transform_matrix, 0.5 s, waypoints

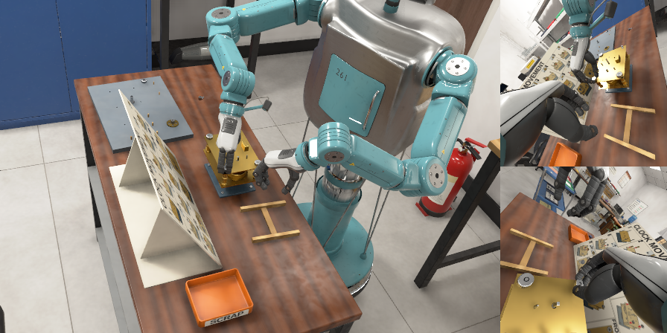R 565 -43 971, 4 2 -100, 81 59 5, 9, tips 16 35 123, 24 60 125, 6 59 125. L 559 123 1031, -1 0 -100, -42 91 0, 33, tips 16 -23 124, 21 -71 126, 4 -71 126. Base. Camera 1267 646 1892, -55 -48 -68, -73 67 12
right matrix: -0.586 0.810 0.040 0.565 0.811 0.585 0.024 -0.043 -0.004 0.047 -0.999 0.971; gripper: 0.009; thumb: 0.016 0.035 0.123; index: 0.024 0.060 0.125; middle: 0.006 0.059 0.125
left matrix: -0.909 -0.417 -0.005 0.559 -0.417 0.909 -0.001 0.123 0.006 0.001 -1.000 1.031; gripper: 0.033; thumb: 0.016 -0.023 0.124; index: 0.021 -0.071 0.126; middle: 0.004 -0.071 0.126
base: 0.000 0.000 0.000

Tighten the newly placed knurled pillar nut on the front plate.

right matrix: 0.228 0.973 0.047 0.565 0.974 -0.227 -0.016 -0.043 -0.005 0.050 -0.999 0.971; gripper: 0.000; thumb: 0.018 0.051 0.118; index: 0.023 0.053 0.123; middle: 0.006 0.050 0.121
left matrix: -0.909 -0.417 -0.005 0.559 -0.417 0.909 -0.001 0.123 0.005 0.001 -1.000 1.030; gripper: 0.034; thumb: 0.015 -0.022 0.125
base: 0.000 0.000 -0.001
